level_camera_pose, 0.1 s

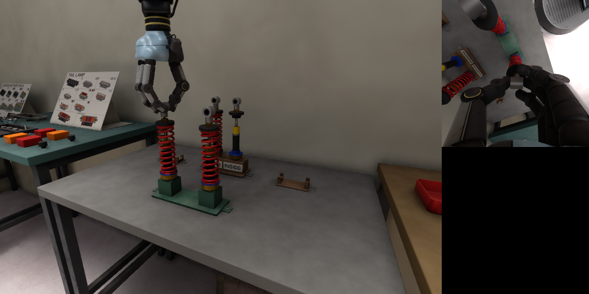R -152 72 616, 0 100 0, -83 0 -56, 19, tips 0 -19 175, 30 11 175, 0 23 179, -30 12 176. Camera 343, 0 30 95, 100 0 0
R462518404500600500417500444019t500500500i500500500m500500500r500500500

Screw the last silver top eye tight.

R462518404500600500401500483004t500510496i500499500m500487496
